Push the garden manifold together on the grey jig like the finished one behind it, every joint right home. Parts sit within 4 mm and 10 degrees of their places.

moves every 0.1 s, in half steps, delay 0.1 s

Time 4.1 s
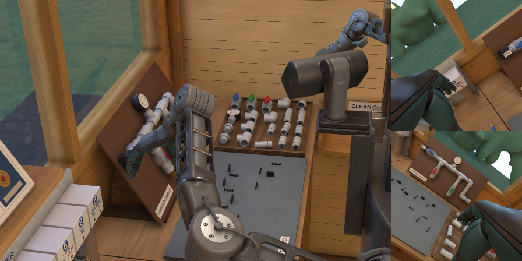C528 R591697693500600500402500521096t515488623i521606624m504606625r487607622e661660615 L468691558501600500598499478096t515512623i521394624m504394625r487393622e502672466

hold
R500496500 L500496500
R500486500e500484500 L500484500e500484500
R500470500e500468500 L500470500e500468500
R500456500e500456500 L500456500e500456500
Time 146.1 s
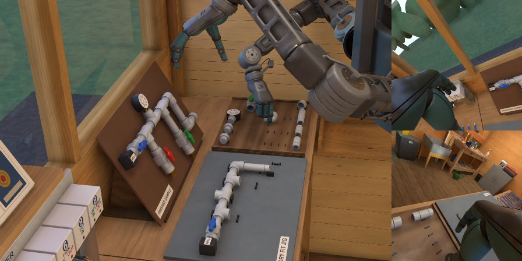C528 R550745733500600499542499409028t515517624i515576625m506544574r490540566e608659791 L497635597500600501599499512096t515512623i521394624m504394625r487393622e570635540

R526500607502434500500
R526502603502434500500
R526506597502434498500
R526510593502432498500
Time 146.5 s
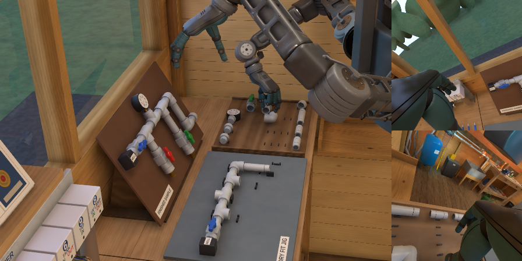C528 R554745752499600498574499433028t515517624i515576625m506544574r490540566e609658791 L497635597500600501599499512096t515512623i521394624m504394625r487393622e570635540

R521518581502436500500
R516524565504446500500
R511530543504462500500
R505530524502482500500
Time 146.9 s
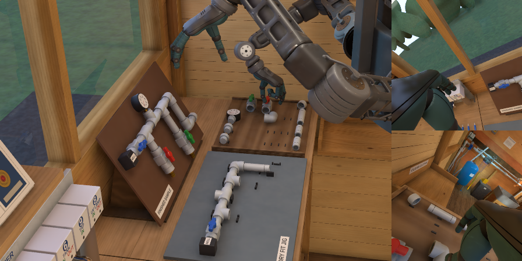C528 R559749770500600499596500473028t515517624i515576625m506544574r490540566e608658791 L497635597500600501599499512096t515512623i521394624m504394625r487393622e570635540

R503522510
R500512504
hold
hold
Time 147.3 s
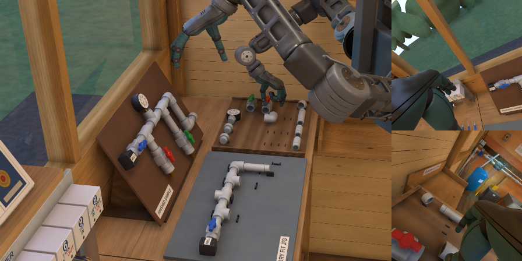C528 R560753772500600499597500477028t515517624i515576625m506544574r490540566e608659791 L497635597500600500599499512096t515512623i521394624m504394625r487393622e570635540

hold
R500510498500498500500
R500522500
R500532500500498500500
R500536502500498500500
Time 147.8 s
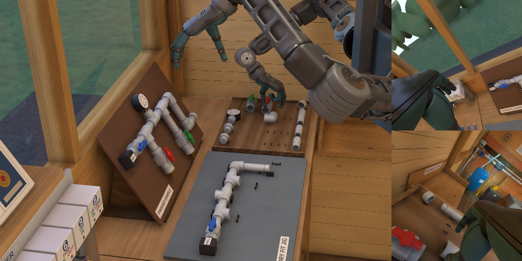C528 R560756772500600499598500478028t515517624i515576625m506544574r490540566e606661791 L497635597500600500599499512096t515512623i521394624m504394625r487393622e570635540

R498536500
R498532498
R500524500
R502516500
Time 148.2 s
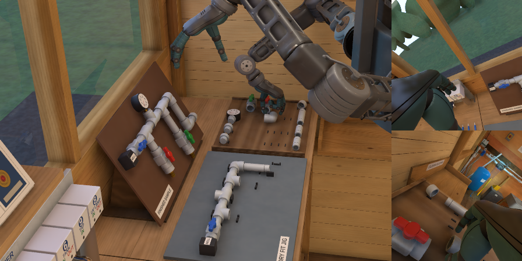C528 R559762772500600499598500479028t515517624i515576625m506544574r490540566e604664790 L497635597500600500599499512096t515512623i521394624m504394625r487393622e570635540

R500508502
hold
R500500500
hold
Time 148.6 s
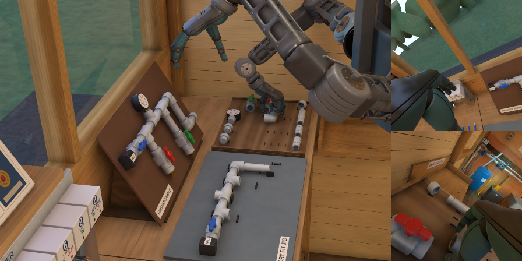C528 R560765772500600499598500479028t515517624i515576625m506544574r490540566e604665790 L497635597500600500599499512096t515512623i521394624m504394625r487393622e570635540

Rt500506500i499494500
Rt501502500i500499500
Rt501507499i501494499m500500499r500500499
Rt500504500i500495500m500500501r500500501
Ri500496500m500500501r500500501
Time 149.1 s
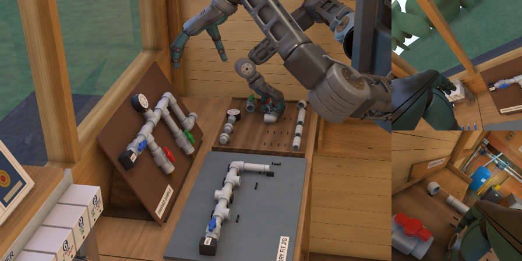C528 R560765772500600499598500479019t516523624i516571625m506544574r490540565e604665790 L497635597500600500599499512096t515512623i521394624m504394625r487393622e570635540

Rt500499500i500501500
Rt500505499i500495499m500500499r500500499
Rt501511498i501489498m500500497r500500497
R500498500t501515497i502485497
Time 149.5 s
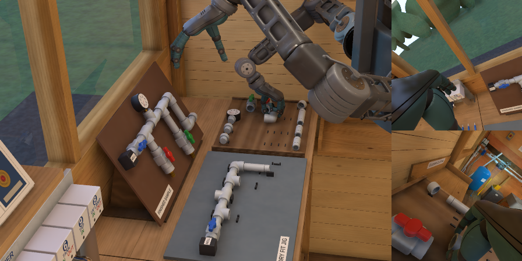C528 R560765772500600499598500479018t515524624i515570625m507544574r490540566e604665790 L497635597500600500599499512096t515512623i521394624m504394625r487393622e570635540

R500484500m500500497r500500497
R500468500t501516496i502485496m500500497r500500497
R500448498m500500497r500500497
R499436488m500500497r500500497
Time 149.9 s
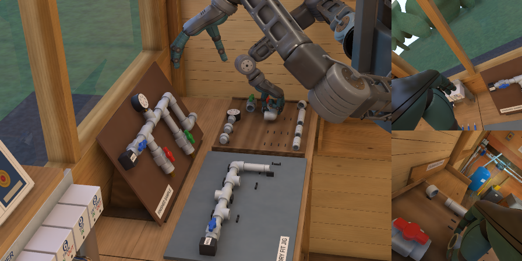C528 R560760772500600499598500479016t515525624i516569625m507544570r490540562e605663790 L497635597500600501599499512096t515512623i521394624m504394625r487393622e570635540

R500432462m500500497r500500497
R500440432
R498460408m500500497r500501498
R498480398
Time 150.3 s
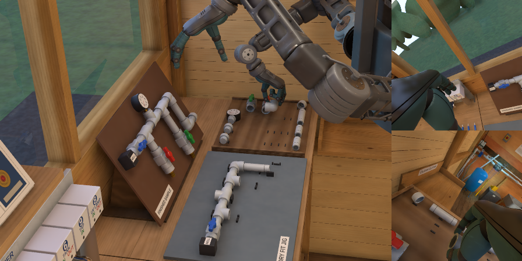C528 R560747762500600499598500479016t515525624i516569625m507544566r490540558e608658791 L497635597500600501599499512096t515512623i521394624m504394625r487393622e570635540

R500494392
R500498392m500501498r500501499
R500500394
R498500394
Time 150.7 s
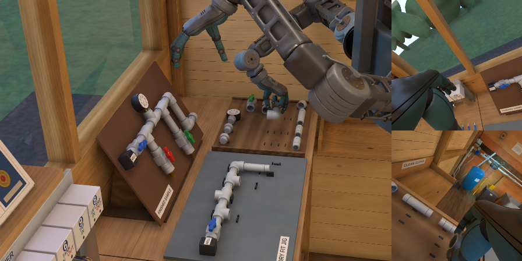C528 R560745738500600500598500479017t515525624i516569625m507545563r490542557e600667789 L497635597500600500599499512096t515512623i521394624m504394625r487393622e570635540

R498500394r500501499e443546481
R500500392
R498500392
R500502392
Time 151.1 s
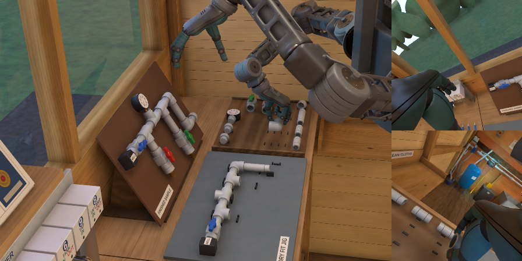C528 R560745718500600500598500479017t515525624i516569625m507545563r490543556e591674786 L497635597500600500599499512096t515512623i521394624m504394625r487393622e570635540

R500500394
R500502394
R498512396
R498526402
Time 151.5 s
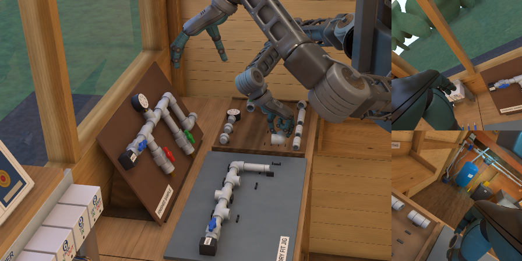C528 R560746696500600500598499479017t515525624i516569625m507545563r490543556e577686777 L497635597501600500599499512096t515512623i521394624m504394625r487393622e570635540

R499542422
R501552448
R500550474
R499540490
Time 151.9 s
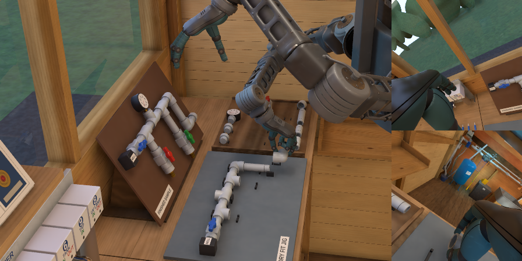C528 R560756682501600499598499479017t515525624i516569625m507545563r490543556e568698764 L497635597501600500599499512096t515512623i521394624m504394625r487393622e570635540

R500524498
hold
hold
hold
R496504502e496494500
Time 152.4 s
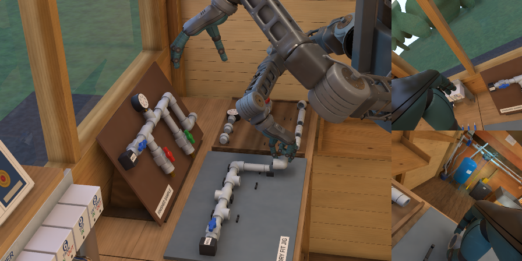C528 R560759681501600499598499479017t515525624i516569625m507545563r490543556e568699764 L497635597500600500599499512096t515512623i521394624m504394625r487393622e570635540

R492510502
R488514505
R492518502
R494518502
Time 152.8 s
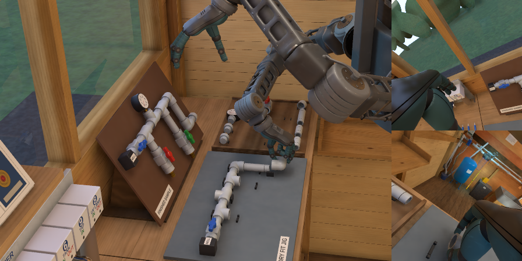C528 R558761682501600499598499479017t515525624i516569625m507545563r490543556e567699764 L497635597500600500599499512096t515512623i521394624m504394625r487393622e570635540

R498516500
R500512500
R500508500t502515496i501485496
hold
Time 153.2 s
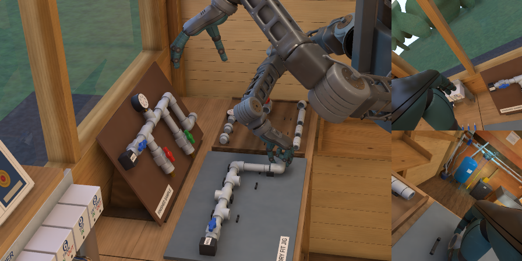C528 R558764682501600499598499479017t515525624i516569625m507545563r490543556e567700763 L497635597500600500599499512096t515512623i521394624m504394625r487393622e570635540

hold
hold
R494500500
R490500501
